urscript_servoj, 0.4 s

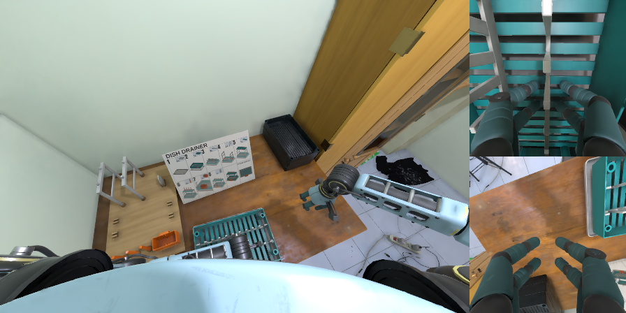R joints 32 74 -68 120 -121 69 134, 334 -300 209, 0 0 -100, -9 100 0, 22, tips 19 -19 131, 19 19 131, -19 19 131, -19 -19 131. L joints 0 12 -73 88 2 -78 90, 166 -8 44, 1 2 -100, -96 -28 -2, 29, tips 19 25 131, 19 -20 131, -19 -20 131, -19 20 131. Torso joints 866. Base. Camera 123 0 835, 57 2 -82, 3 -100 0
servoj([0.5514, 1.2942, -1.1808, 2.1001, -2.1200, 1.1959, 2.3416]) # right
rq_move(205) # right
set_thumb([0.019, -0.019, 0.131]) # right
set_index([0.019, 0.019, 0.131]) # right
set_middle([-0.019, 0.019, 0.131]) # right
set_ring([-0.019, -0.019, 0.131]) # right
servoj([-0.0070, 0.2017, -1.2799, 1.5390, 0.0326, -1.3627, 1.5660]) # left
rq_move(189) # left
set_thumb([0.019, 0.025, 0.131]) # left
set_index([0.019, -0.020, 0.131]) # left
set_middle([-0.019, -0.020, 0.131]) # left
set_ring([-0.019, 0.020, 0.131]) # left
set_torso([0.866])
set_base([0.000, 0.000, 0.0000])

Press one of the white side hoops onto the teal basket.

set_thumb([0.019, -0.019, 0.130]) # right
set_index([0.019, 0.020, 0.131]) # right
set_ring([-0.019, -0.020, 0.131]) # right
servoj([-0.0011, 0.2562, -1.2869, 1.8025, 0.0502, -1.5764, 1.5823]) # left
rq_move(172) # left
set_thumb([0.019, 0.026, 0.131]) # left
set_index([0.019, -0.025, 0.131]) # left
set_middle([-0.019, -0.026, 0.131]) # left
set_ring([-0.019, 0.026, 0.131]) # left
set_base([0.000, 0.000, 0.0002])
